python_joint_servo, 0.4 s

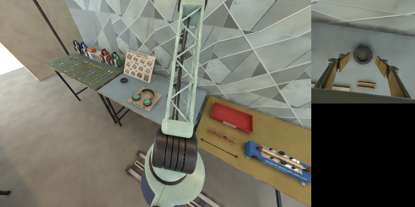R joints 69 51 94 0 35 21, 329 -788 68, 0 0 -100, -100 0 0, 105. Torso joints 205. Base. Camera 20 143 792, 34 -57 -75, -86 -52 0
arm.servo_j([1.208, 0.895, 1.632, 0.001, 0.617, 0.361])
arm.gripper.move(0.105)
torso.move(0.205)
base.move(0.000, 0.000, 0.000)

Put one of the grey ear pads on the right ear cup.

arm.servo_j([1.208, 0.907, 1.637, -0.001, 0.598, 0.364])
